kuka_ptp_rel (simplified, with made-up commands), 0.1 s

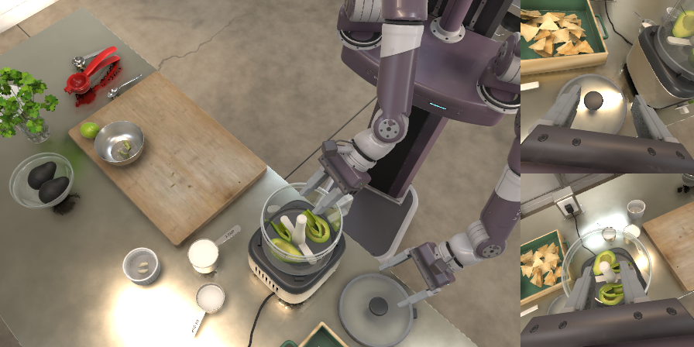R joints -29 32 5 103 106 -37 118, 557 -61 316, 62 -32 -72, -48 -88 -1, 39. L joints 14 31 61 64 -76 -39 -145, 564 174 139, 59 -48 -65, -60 -80 5, 79. Torso joints 908. Base. Camera 973 71 1189, -41 -26 -87, -53 85 -1

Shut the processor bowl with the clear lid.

R: PTP_REL {A1 1.16, A2 -4.39, A3 2.82, A4 5.25, A5 -6.46, A6 2.52, A7 5.15}
L: PTP_REL {A1 -0.65, A2 -0.15, A3 0.50, A4 -0.31, A5 1.85, A6 2.96, A7 -0.31}
L: GRIP(76.0)
